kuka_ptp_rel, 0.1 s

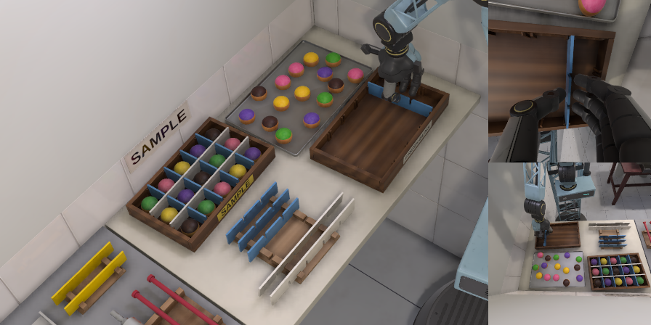R joints 12 18 -18 126 -5 33 73, 498 -273 70, -2 -15 -99, -13 -98 15, 12, tips 0 -19 176, 30 16 178, 0 16 178, -30 16 178. Torso joints 438. Base. Camera 39 1065 1508, 39 -51 -77, -87 -48 -13

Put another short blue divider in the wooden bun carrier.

PTP_REL {A1 -1.42, A2 -1.71, A3 -0.02, A4 -0.23, A5 -0.58, A6 1.98, A7 1.07}
GRIP(12.5)
